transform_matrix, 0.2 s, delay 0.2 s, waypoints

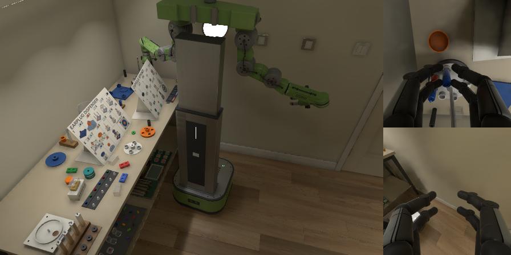R 264 -546 155, 67 51 -54, 60 -80 0, 40, tips 18 -28 147, 18 28 146, -18 28 146, -18 -28 147. L 340 625 106, 0 0 -100, -99 -14 0, 15, tips 18 16 146, 18 -15 146, -18 -16 147, -18 15 147. Base. Camera -1353 -460 1150, 71 29 -64, 37 -93 -1
right matrix: 0.428 0.604 0.672 0.264 0.325 -0.797 0.509 -0.546 0.843 0.001 -0.537 0.155; gripper: 0.040; thumb: 0.018 -0.028 0.147; index: 0.018 0.028 0.146; middle: -0.018 0.028 0.146; ring: -0.018 -0.028 0.147
left matrix: 0.139 -0.990 -0.001 0.340 -0.990 -0.139 0.002 0.625 -0.002 0.000 -1.000 0.106; gripper: 0.015; thumb: 0.018 0.016 0.146; index: 0.018 -0.015 0.146; middle: -0.018 -0.016 0.147; ring: -0.018 0.015 0.147
base: 0.000 0.000 0.000

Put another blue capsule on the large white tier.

right matrix: 0.431 0.603 0.671 0.263 0.328 -0.797 0.506 -0.546 0.841 0.002 -0.542 0.155; index: 0.018 0.029 0.146; ring: -0.018 -0.028 0.146
left matrix: 0.135 -0.991 0.002 0.341 -0.991 -0.135 0.006 0.625 -0.006 -0.003 -1.000 0.088; gripper: 0.004; thumb: 0.018 0.009 0.147; index: 0.018 -0.009 0.147; ring: -0.018 0.012 0.146
